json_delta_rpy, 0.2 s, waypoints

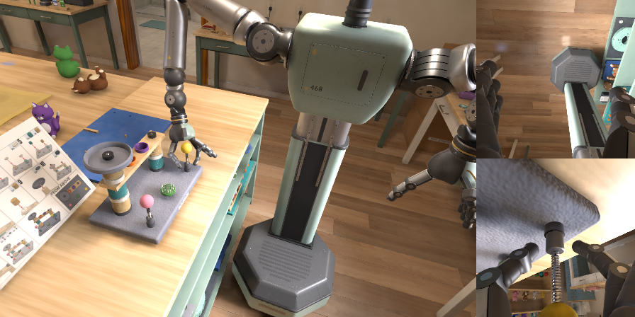R 242 -441 905, 38 35 -86, -68 74 0, 39, tips 0 -30 145, 23 100 132, 0 27 146, -23 102 130. L 415 250 1151, 0 0 -100, 0 -100 0, 126, tips 0 76 145, 23 -74 147, 0 -74 147, -23 -74 147. Base. Camera 980 -34 1611, -75 -22 -63, -33 94 7

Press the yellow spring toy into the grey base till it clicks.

{"right": {"position": {"x": 0.1, "y": 0.2, "z": -0.3}, "grip": 0.32, "thumb": {"thumb_x": 0.0, "thumb_y": -0.3, "thumb_z": 0.0}, "index": {"index_x": 0.0, "index_y": 2.3, "index_z": -2.5}, "middle": {"middle_x": 0.0, "middle_y": 0.6, "middle_z": -0.8}, "ring": {"ring_x": 0.0, "ring_y": -0.3, "ring_z": -0.1}}, "left": {"position": {"x": 0.0, "y": -0.1, "z": 0.0}}}
